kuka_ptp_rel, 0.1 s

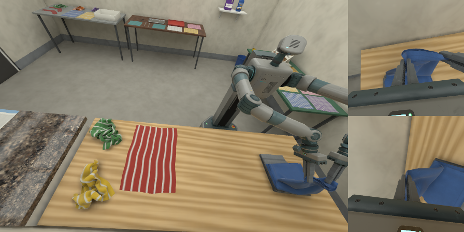R joints 97 15 -97 83 -123 59 -14, 832 29 1054, 69 20 -70, -71 1 -70, 6. L joints 108 32 -113 87 76 -47 62, 834 157 1053, 61 -18 -77, -11 -98 14, 7. Torso joints 697. Base. Camera 1051 -793 1752, -63 5 -77, -5 99 11

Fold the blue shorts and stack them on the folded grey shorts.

R: PTP_REL {A1 -0.02, A2 0.71, A3 -0.23, A4 3.02, A5 -1.66, A6 1.25, A7 2.33}
R: GRIP(5.1)
L: PTP_REL {A1 0.20, A2 1.06, A3 -0.24, A4 3.12, A5 -2.73, A6 -0.33, A7 3.14}
L: GRIP(7.8)
